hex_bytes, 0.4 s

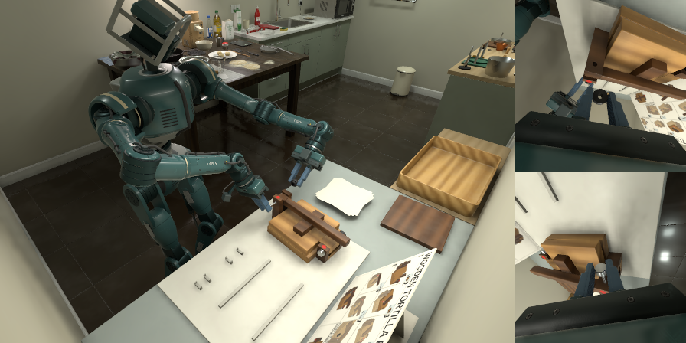R 33 717 772, 52 85 -7, -61 42 67, 21. L 142 657 843, -49 65 -58, 76 -1 -65, 26. Base. Camera 824, 0 59 81, 100 -1 0

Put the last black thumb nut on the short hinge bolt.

78D806824800800800D97A067498458FA8BF8E1FFF800800800
